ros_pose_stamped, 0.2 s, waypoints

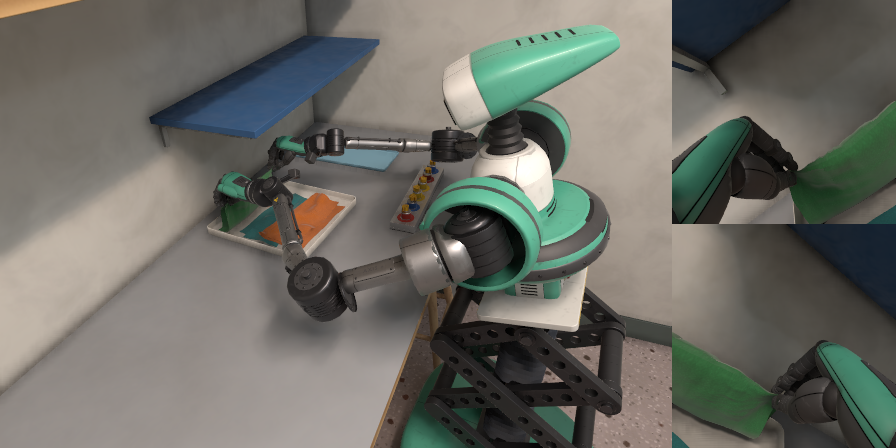R 767 -142 108, 59 11 -80, 80 6 59, 0, tips 14 40 125, 21 52 126, 4 50 126, -12 48 122, -28 49 109. L 766 67 109, 60 -11 -79, -79 7 -61, 0, tips 15 -39 125, 23 -51 126, 4 -51 126, -13 -47 121, -28 -49 109. Base. Camera -33 888 760, 41 -72 -56, -88 -47 -5
right_pose: {position: {x: 0.7673, y: -0.1422, z: 0.1078}, orientation: {x: 0.638, y: 0.703, z: 0.249, w: 0.192}}
right_gripper: {position: 0.0000}
right_thumb: {thumb_x: 0.0144, thumb_y: 0.0399, thumb_z: 0.1253}
right_index: {index_x: 0.0210, index_y: 0.0523, index_z: 0.1262}
right_middle: {middle_x: 0.0035, middle_y: 0.0496, middle_z: 0.1262}
right_ring: {ring_x: -0.0124, ring_y: 0.0475, ring_z: 0.1220}
right_little: {little_x: -0.0278, little_y: 0.0487, little_z: 0.1092}
left_pose: {position: {x: 0.7663, y: 0.0666, z: 0.1086}, orientation: {x: -0.631, y: 0.706, z: -0.255, w: 0.196}}
left_gripper: {position: 0.0000}
left_thumb: {thumb_x: 0.0146, thumb_y: -0.0394, thumb_z: 0.1255}
left_index: {index_x: 0.0227, index_y: -0.0511, index_z: 0.1259}
left_middle: {middle_x: 0.0037, middle_y: -0.0508, middle_z: 0.1260}
left_ring: {ring_x: -0.0129, ring_y: -0.0473, ring_z: 0.1214}
left_little: {little_x: -0.0275, little_y: -0.0494, little_z: 0.1095}
base: {forward: 0.0000, left: 0.0000, turn_left: 0.000}

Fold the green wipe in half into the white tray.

right_pose: {position: {x: 0.7654, y: -0.1425, z: 0.1056}, orientation: {x: 0.640, y: 0.704, z: 0.247, w: 0.186}}
right_thumb: {thumb_x: 0.0166, thumb_y: 0.0611, thumb_z: 0.1173}
right_index: {index_x: 0.0197, index_y: 0.0403, index_z: 0.1209}
right_middle: {middle_x: 0.0049, middle_y: 0.0433, middle_z: 0.1234}
right_ring: {ring_x: -0.0124, ring_y: 0.0474, ring_z: 0.1220}
right_little: {little_x: -0.0277, little_y: 0.0487, little_z: 0.1092}
left_pose: {position: {x: 0.7641, y: 0.0671, z: 0.1059}, orientation: {x: -0.632, y: 0.707, z: -0.253, w: 0.192}}
left_thumb: {thumb_x: 0.0166, thumb_y: -0.0615, thumb_z: 0.1170}
left_index: {index_x: 0.0202, index_y: -0.0391, index_z: 0.1208}
left_middle: {middle_x: 0.0043, middle_y: -0.0447, middle_z: 0.1230}
left_ring: {ring_x: -0.0129, ring_y: -0.0480, ring_z: 0.1213}
base: {forward: 0.0000, left: -0.0001, turn_left: 0.000}
